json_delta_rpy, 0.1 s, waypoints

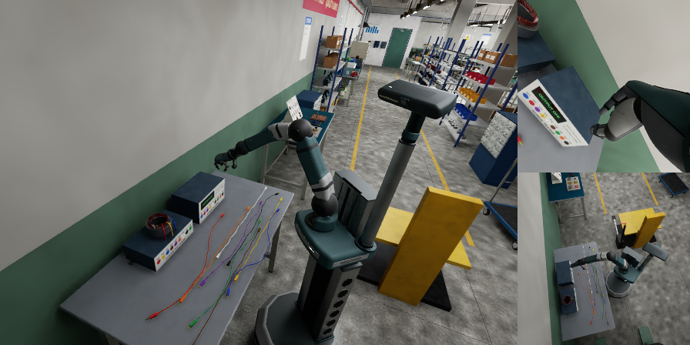R 399 -526 348, -10 -33 -94, 79 -59 12, 14, tips 15 26 125, 15 67 126, 6 43 74. Base. Camera 698 741 1108, -33 -79 -51, -94 34 8

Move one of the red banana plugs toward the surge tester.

{"arm": {"position": {"x": -7.6, "y": -5.6, "z": -104.8}, "rotation": {"roll": 2.5, "pitch": 3.8, "yaw": 1.4}, "thumb": {"thumb_x": 0.0, "thumb_y": -0.1, "thumb_z": 0.0}, "index": {"index_x": -0.2, "index_y": 0.3, "index_z": 0.2}, "middle": {"middle_x": -0.1, "middle_y": 0.2, "middle_z": -0.9}}}
